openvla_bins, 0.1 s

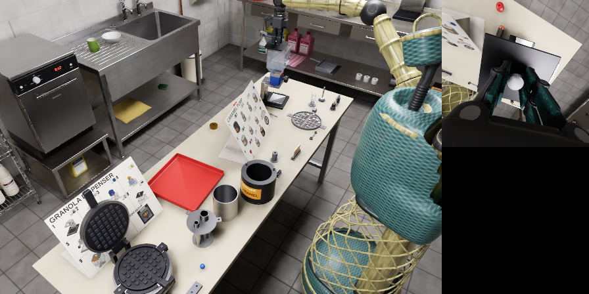R 328 -622 1971, 1 76 65, 43 -59 68, 26. Base. Camera 2077, -1 -75 -66

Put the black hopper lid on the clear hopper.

128 128 129 128 128 128 38 128 128 128
